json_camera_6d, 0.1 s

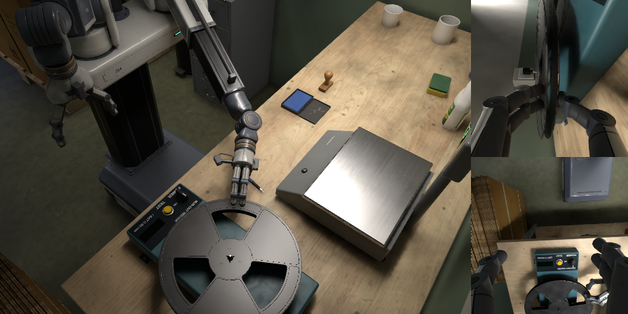R -339 -76 823, 0 63 78, 63 -60 49, 117, tips 0 -68 146, 12 66 147, -12 66 147. L 7 118 937, -12 87 -48, 2 49 87, 12, tips 0 15 146, 12 -14 145, -12 -14 145. Camera 897, 0 -63 -78
{"right": {"position": [-0.339, -0.076, 0.823], "rotation": [-0.776, -0.493, 0.394, 0.631, -0.604, 0.487], "gripper": 0.117, "thumb": [0.000, -0.068, 0.146], "index": [0.012, 0.066, 0.147], "middle": [-0.012, 0.066, 0.147]}, "left": {"position": [0.007, 0.118, 0.937], "rotation": [-0.992, -0.099, 0.076, 0.019, 0.485, 0.874], "gripper": 0.012, "thumb": [0.000, 0.015, 0.146], "index": [0.012, -0.014, 0.145], "middle": [-0.012, -0.014, 0.145]}}

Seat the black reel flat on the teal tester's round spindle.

{"right": {"position": [-0.312, -0.057, 0.839], "rotation": [-0.777, -0.491, 0.395, 0.630, -0.604, 0.488], "gripper": 0.102, "thumb": [0.000, -0.059, 0.145], "index": [0.012, 0.056, 0.146], "middle": [-0.012, 0.056, 0.146]}, "left": {"position": [0.008, 0.111, 0.944], "rotation": [-0.992, -0.099, 0.075, 0.018, 0.486, 0.874], "gripper": 0.015, "thumb": [0.000, 0.018, 0.146], "index": [0.012, -0.016, 0.145], "middle": [-0.012, -0.016, 0.145]}}
